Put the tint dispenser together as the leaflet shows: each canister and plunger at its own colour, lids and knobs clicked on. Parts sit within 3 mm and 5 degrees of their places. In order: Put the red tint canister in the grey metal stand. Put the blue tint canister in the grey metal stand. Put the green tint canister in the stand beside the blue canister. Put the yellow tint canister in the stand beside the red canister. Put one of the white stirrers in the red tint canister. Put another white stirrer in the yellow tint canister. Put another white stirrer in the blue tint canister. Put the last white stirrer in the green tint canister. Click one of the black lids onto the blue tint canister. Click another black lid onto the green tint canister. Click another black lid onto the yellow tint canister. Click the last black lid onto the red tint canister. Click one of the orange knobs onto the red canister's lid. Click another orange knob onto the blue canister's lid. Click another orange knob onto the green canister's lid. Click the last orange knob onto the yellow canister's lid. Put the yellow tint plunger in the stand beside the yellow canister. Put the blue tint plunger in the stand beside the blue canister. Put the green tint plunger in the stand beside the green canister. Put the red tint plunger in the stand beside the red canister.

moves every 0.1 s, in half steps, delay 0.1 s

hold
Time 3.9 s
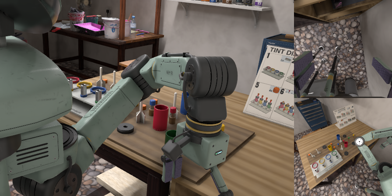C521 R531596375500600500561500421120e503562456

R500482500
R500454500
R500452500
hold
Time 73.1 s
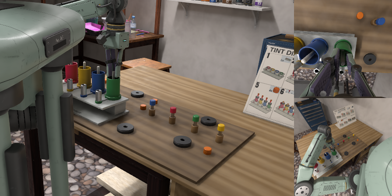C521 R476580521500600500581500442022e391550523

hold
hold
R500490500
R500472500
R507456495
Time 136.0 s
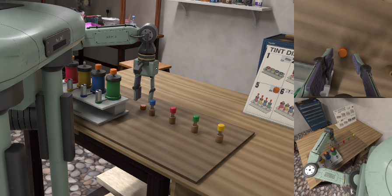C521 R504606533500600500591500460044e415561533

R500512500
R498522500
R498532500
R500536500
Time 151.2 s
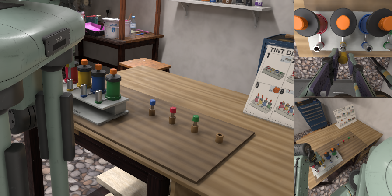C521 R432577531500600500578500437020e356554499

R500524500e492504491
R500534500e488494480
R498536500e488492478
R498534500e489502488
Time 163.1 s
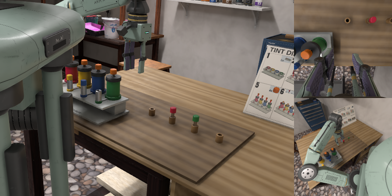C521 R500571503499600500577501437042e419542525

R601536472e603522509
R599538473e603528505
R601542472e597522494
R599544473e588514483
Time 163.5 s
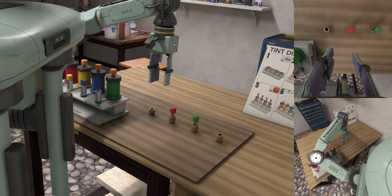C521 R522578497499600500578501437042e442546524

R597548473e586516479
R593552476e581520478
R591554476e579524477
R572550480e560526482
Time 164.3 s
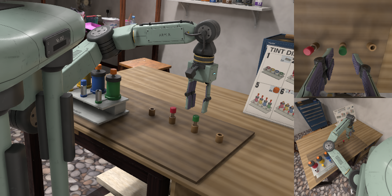C521 R549595489500600500578500437042e466553517

hold
R500512502
R500524502
R500534502
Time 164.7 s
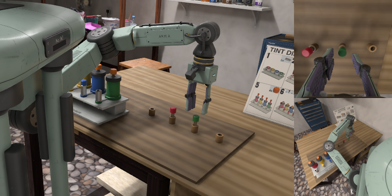C521 R549598490500600500578500437042e466555518

R500536502
R500530500
R498520500
R500510500
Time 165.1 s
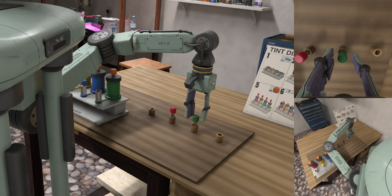C521 R549604490500600500578500437042e466558520

hold
R500500500
R500500500500500500468
hold
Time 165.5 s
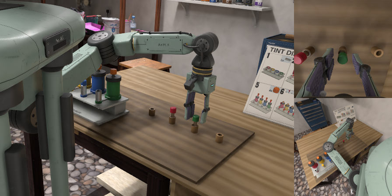C521 R549604490500600500578500437041e466558520

R500500500
hold
hold
hold
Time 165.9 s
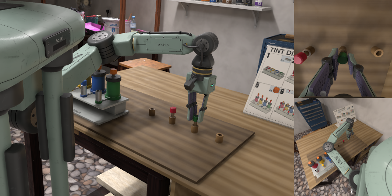C521 R549605490500600500578500437021e465558520

R500496500
R500482500
R498462500e498478492
R488444502e490468492
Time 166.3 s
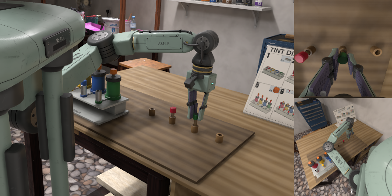C521 R549601490500600500578500437020e465556519

R473434505e477466496
R443440511e453472511
R416446516e429474522
R403458517e415480526
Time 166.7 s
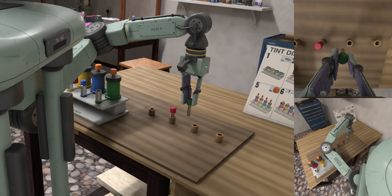C521 R538587492501600501578499437020e455549521

R399466517e413486525
R396468520e408488522
R396472520e408496520
R394476520e405500516
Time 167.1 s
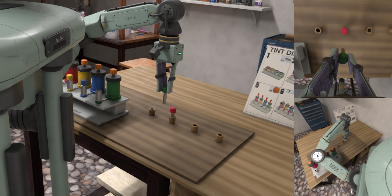C521 R516580496501600501578499437020e435547526

R394478520
R394480518
R396484518
R394486520
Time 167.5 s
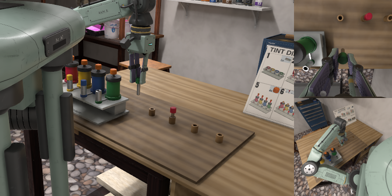C521 R493576500501600501578499437020e414550529

R394488520e403518492
R394492520e389502473
R400496519e394504467
R421502515e414502468
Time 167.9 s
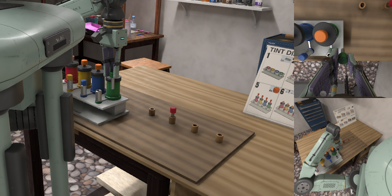C521 R470574504501600501578500437020e391552524

R451504509e439494471
R476504505e470490479
hold
R498500500
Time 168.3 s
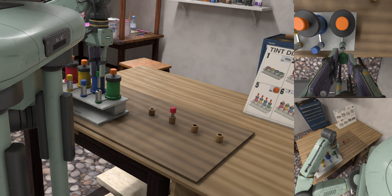C521 R464575506500600500578500437020e383551520

hold
R500500500
R500506500
R500514498
R498518498
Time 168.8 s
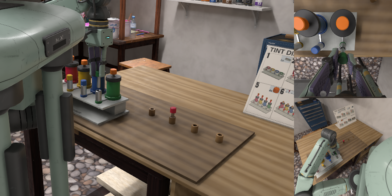C521 R464576506500600500578500437020e382552520

R500522500
R500530500
R500536500
R500536500
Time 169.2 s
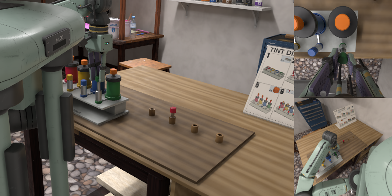C521 R463582505500600500578500437020e381555521

R500534500
R500524500
R500516500
R500506500
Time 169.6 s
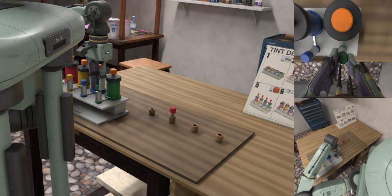C521 R463588505500600500578500437020e380558522

R500502500
hold
hold
R500500500500500500514
hold
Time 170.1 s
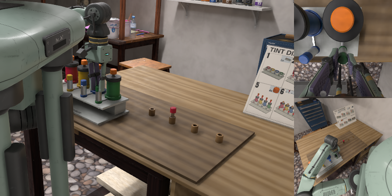C521 R463589505500600500578500437020e380558522

hold
hold
hold
hold
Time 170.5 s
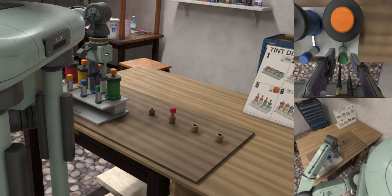C521 R463589505500600500578500437034e380558522

R500490500
R500474500
R509456496
R523442494
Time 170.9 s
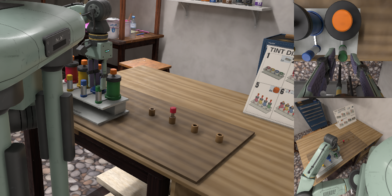C521 R464583505500600500578500437034e382556522

R549444489
R578460481
R594484478500500500508e586450504
R601500476e600472513
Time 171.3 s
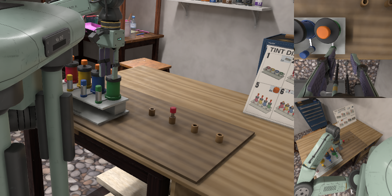C521 R479574502500600500578500437034e397545522

R602510480e608498524
R603518484e605504518
R601526487e608520520
R598532489e601524515
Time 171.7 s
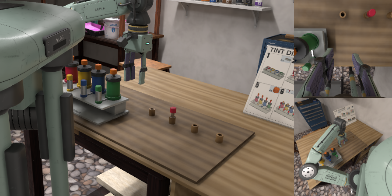C521 R501578498499600500578500437042e421545527

R599540497
R596544504
R590550513
R578554526
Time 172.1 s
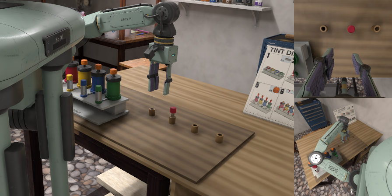C521 R522587498499600500578500437042e440549527

R559550533
R539540531e521518502
R519526523
hold
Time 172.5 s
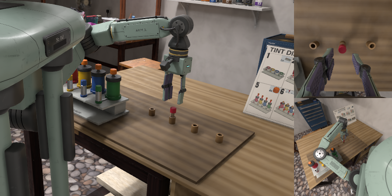C521 R531595504500600500578500437042e446554527

hold
R500500502500500500500
hold
hold
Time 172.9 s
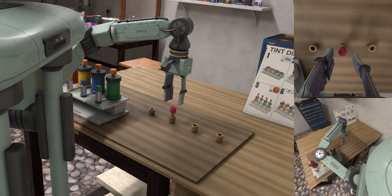C521 R531595505500600500578500437042e446554527

R498512500
R498524500
R500534500
R500536500
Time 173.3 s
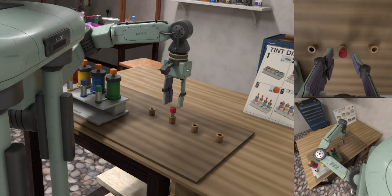C521 R531600505500600500578500437042e446556528

R500530500
R500520500
R500510500
hold
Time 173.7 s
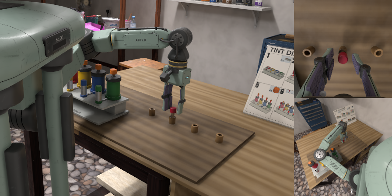C521 R531604505500600500578500437042e445559529

R500500500
R500500500500500500468
hold
hold
hold
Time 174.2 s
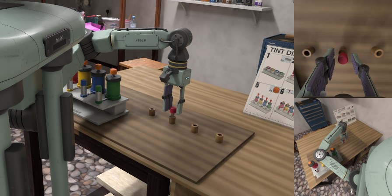C521 R531604505500600500578500437031e445559529

hold
hold
hold
hold
